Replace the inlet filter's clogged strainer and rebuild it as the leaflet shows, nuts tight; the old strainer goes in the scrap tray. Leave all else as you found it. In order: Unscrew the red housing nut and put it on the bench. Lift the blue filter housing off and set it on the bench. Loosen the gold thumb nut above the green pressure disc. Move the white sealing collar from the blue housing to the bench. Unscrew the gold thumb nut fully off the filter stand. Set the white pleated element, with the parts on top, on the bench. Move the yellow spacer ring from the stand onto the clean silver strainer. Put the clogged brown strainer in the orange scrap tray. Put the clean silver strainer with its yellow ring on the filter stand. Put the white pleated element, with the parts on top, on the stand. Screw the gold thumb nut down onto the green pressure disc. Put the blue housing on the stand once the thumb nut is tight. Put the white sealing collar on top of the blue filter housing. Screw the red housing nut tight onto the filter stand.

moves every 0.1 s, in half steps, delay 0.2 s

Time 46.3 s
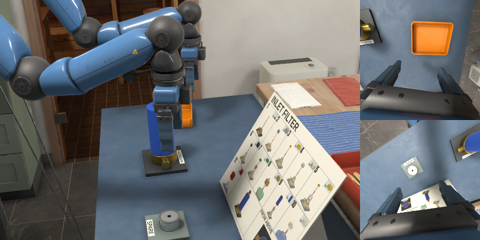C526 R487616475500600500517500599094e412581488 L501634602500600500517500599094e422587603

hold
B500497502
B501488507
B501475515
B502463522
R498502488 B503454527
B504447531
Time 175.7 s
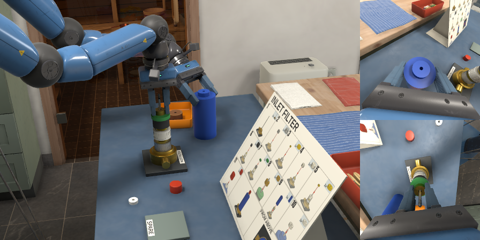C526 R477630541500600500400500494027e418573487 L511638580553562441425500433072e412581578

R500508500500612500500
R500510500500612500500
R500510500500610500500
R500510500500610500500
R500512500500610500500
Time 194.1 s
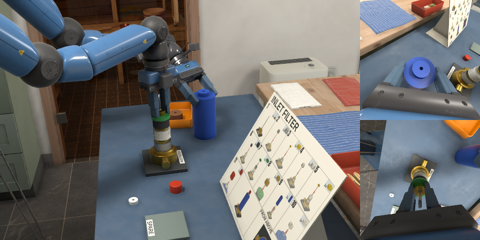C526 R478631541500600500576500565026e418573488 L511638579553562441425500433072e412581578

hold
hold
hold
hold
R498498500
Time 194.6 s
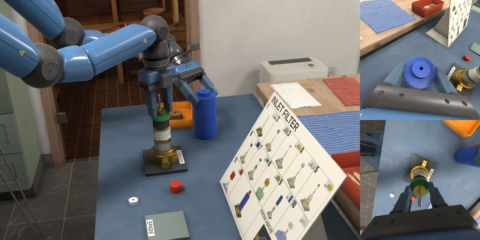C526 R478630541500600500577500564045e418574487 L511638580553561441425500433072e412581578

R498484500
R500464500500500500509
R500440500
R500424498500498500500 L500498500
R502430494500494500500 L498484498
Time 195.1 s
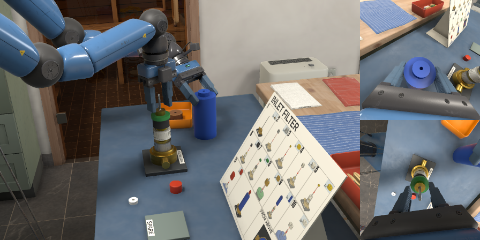C526 R478625541500600500577500563048e418574487 L511638580553562441425500433072e412581578

R504446488500488502500 L496464496
R509472476500478502500 L492438488
R513498462500470500500 L484418480
R513524452498466500500 L479404470
R513542448500464500500 L473400461
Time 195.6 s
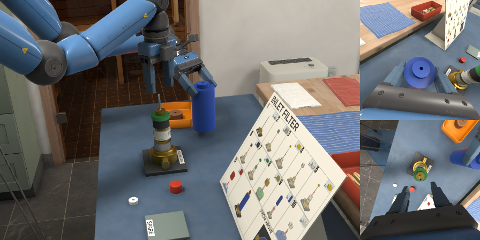C526 R479611537500600500568500573054e420572487 L510629578553562442426500433072e409583576

R513558446500466500500 L469402459
R515572444500468500500 L467406455
R515580446500470500500 L465410451
R513584448500472498500 L461412447
R511586448500474498500 L455418443
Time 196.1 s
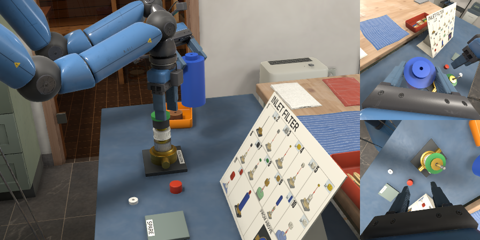C526 R483626523499600500542500591054e419578479 L502602567553562442426500433072e402589570

R509588450500476500500 L449424437
R505586454500478500500 L445436431498500500500
R505580460500480498500 L442448427
R503566468500482498500 L443470431500500500500
R503548476500486500500 L449492439
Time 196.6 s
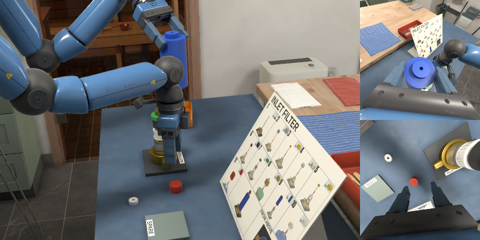C526 R486650510499600500519500598054e417582471 L489582551553562442426500432072e396592564

R502532484500490500500 L467516459498500500500
R500520490500494498500 L484534480
R500514494500496500500 L496556496
R500508498500496500500 L500574500
R500502500 L500592500
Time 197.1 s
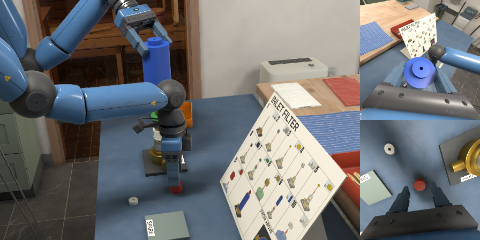C526 R486661504500600500509500600054e417583469 L479585539553562442426500432072e386596558

L498598500
L496586500
L498568500
L500544502
L498528502
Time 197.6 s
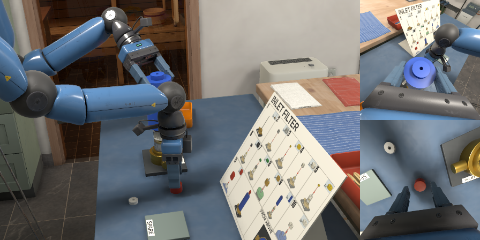C526 R487662504500600500508500600054e418583469 L479609539553561442426500432072e374598555

L500518500
L500510500
hold
hold
hold
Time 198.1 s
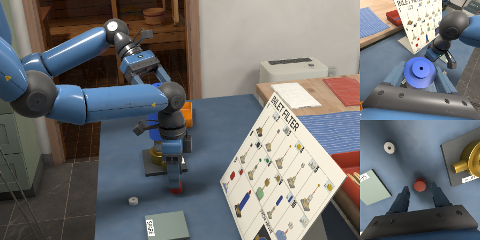C526 R487662504500600500508500600054e418583469 L479616539553562442426500432072e372598555

R500514500 L500504500
R500528500 L500510500
R500532500 L500512500
R500528500500500500473 L500510500
R500516500 L498514500
L498520500
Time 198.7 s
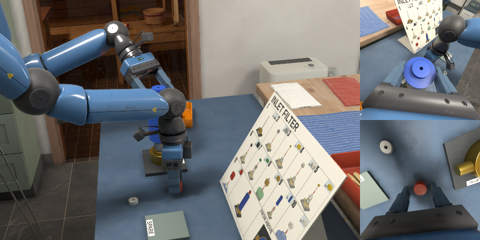C526 R486667504500600500508500600054e419581470 L479618539553562442426500432072e372598555

L498518500
L498514500
hold
R500500500
R500500500500500500495 L500498500
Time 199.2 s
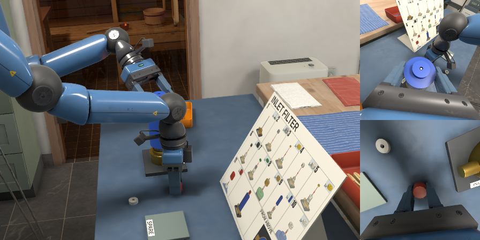C526 R487669504500600500508500600032e420580470 L479622539553562442426500432072e371598555

hold
L500500500
L500510500
L500518500
L500516500
L498512500
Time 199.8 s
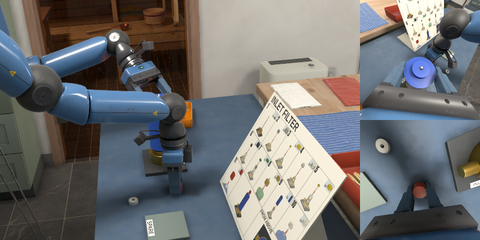C526 R487669504500600500508500600032e421580470 L479624539553562442426500432072e371598555

L498510500
L500510500
hold
hold
hold
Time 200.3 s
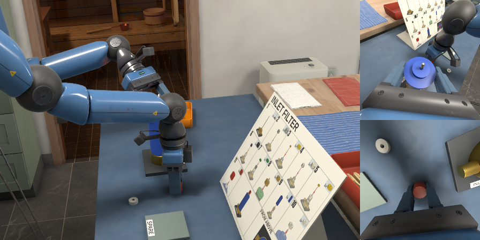C526 R487669504500600500508500600032e421580470 L479628539553562442426500432072e370598554

R502488498500498500500 L500500500500500500518
R506476492500494500500
R518464478500484500500
R529454465500476500500
R537446455500472500500
R539442449500468500500 L498498500
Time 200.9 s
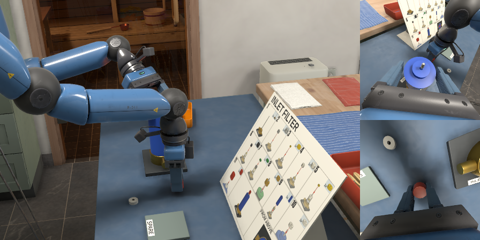C526 R488664502500600500502500600032e420581469 L479628539553562442426500432089e371598554

R539442447500466500500 L488494510
R537444447498466500500 L475490523500498500460
R533446445498464500500 L461488537500498500460
R531446445500464500500 L449488541500500500460
R529446443500466500500 L435502525500500500500
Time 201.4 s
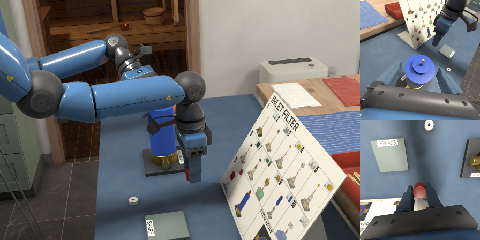C526 R499649488500600500472500596032e424580463 L477627542554562442427500432090e369598554

R527448441500466500500 L426520500500498500464
R525450439500466500500 L429536472
R523450438500466500500 L437548449
R521450436498466500500 L456556429
R519452436498466500500 L474558419
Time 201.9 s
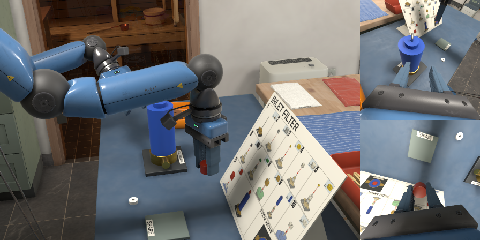C526 R507635472500600501442499581032e428578457 L460630545554561443428500431050e354598548

R519452436500464500500 L490556416500502500500
R519452434500464500500 L500554414500504500500
R519454436500468500500 L508552414
R519456440500470500500 L512552412500502500500
R515466454498476500500 L516548412500504500500
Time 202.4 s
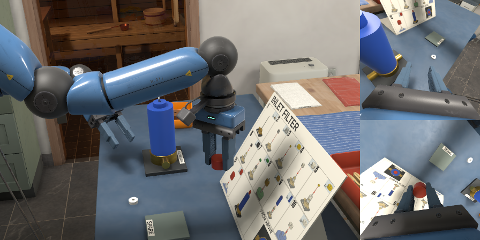C526 R512621454500600500418500558032e433574449 L453645523554562442427500432044e343596551

R509478470498484500500 L518544416500504500500
R504488486500492500500 L515536430
L511528448498502500500
L509518464
L507510476500502500500
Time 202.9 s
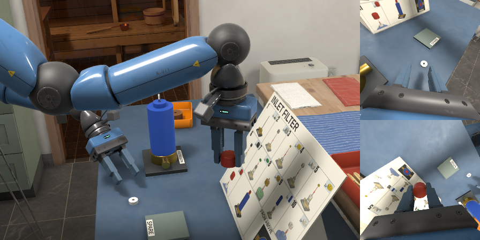C526 R516613444500600500409500541032e437571445 L457658501552562441425501434044e353597557

L502506486
L502502492
L500502496
hold
L500500500
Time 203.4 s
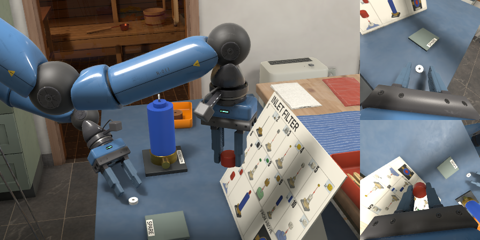C526 R516613444500600500409500541032e437571445 L458661495551562440424500435044e357598556

hold
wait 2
R500500500500460500500 L506508494
R500500500500420500500 L512518486
R500500500500406500500 L514520484
R500500500500406500500 L512518486500500500470
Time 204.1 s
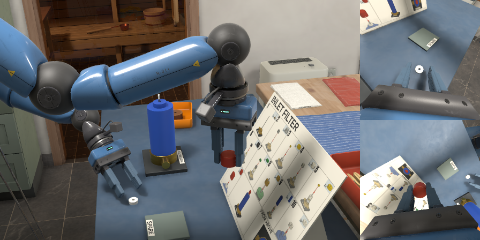C526 R516613444500600500404500530032e437571445 L459662494551562440424500435044e358598556

R500498500500406500500 L506512492
R498498500500406500500
R498498500500406500500 L500500500
R498498500500406500500
R500498500500406500500
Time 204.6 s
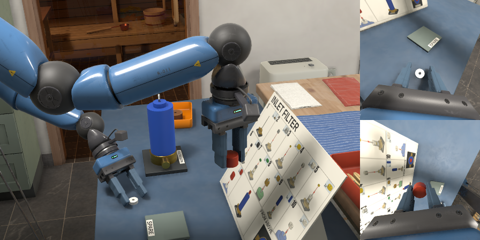C526 R516613444500600500417500444032e438570445 L461666491551562440424500435037e363598554

R500500500500410500500
R500500500500444498500
R500500500
R500500500500498500500
hold
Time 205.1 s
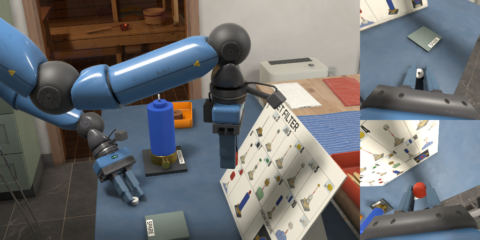C526 R516613444500600500480500402032e437571445 L461666491551562440424500435022e363598554

hold
L500484502
L500466504
L506444514
L511426526
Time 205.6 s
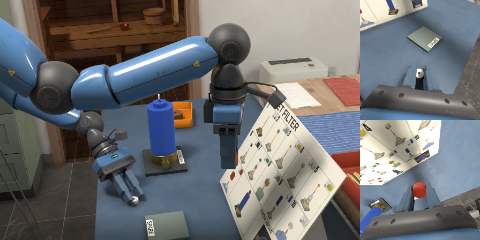C526 R516613444500600500481500402032e437571445 L461665492551562440424500435022e362598554

L515414538
L519410544
L523410551
L523414553500498500500
L525416557
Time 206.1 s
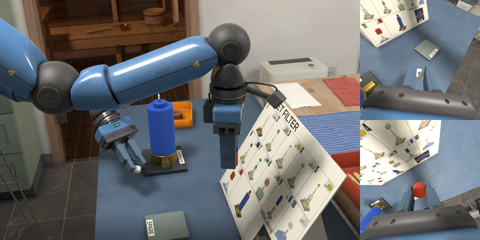C526 R516613444500600500481500402032e437571445 L465645500551562440424500435022e358598555

L525418559500498500500
L527422565500498500500
L526426571500496500500
L528438575
L528450577
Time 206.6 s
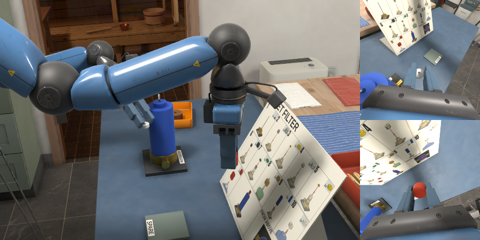C526 R516613444500600500481500402032e437571445 L471622516552562441425500433022e361598553

L524466571
L519484556500498500500
L513494538
L509498524
L506498514
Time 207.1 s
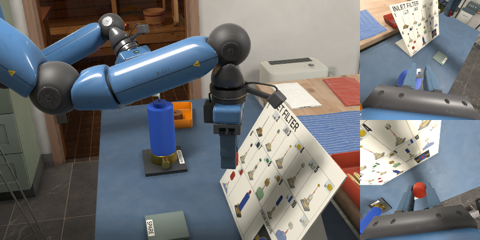C526 R516613444500600500481500402032e437571445 L478611535553562442426500432022e371598554

L502500508
L500500504
L500500502
hold
hold
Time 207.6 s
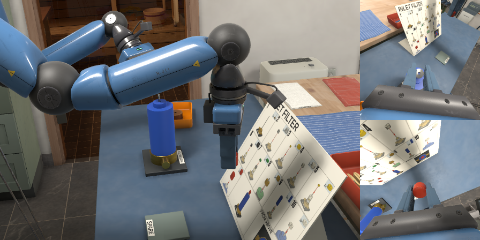C526 R516613444500600500481500402032e437571445 L479610539553562442427500432022e374598555

L500504500
L500510500
L500514500
L500514500
L498514500
L498516500
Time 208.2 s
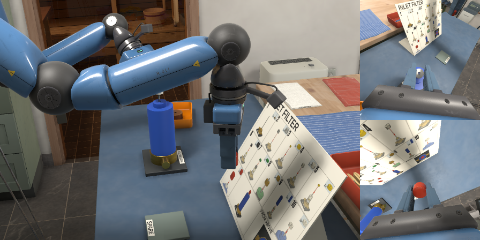C526 R516613444500600500481500402032e437571445 L479612539553562442427500432022e373598555

hold
hold
hold
L500516500
L500526500
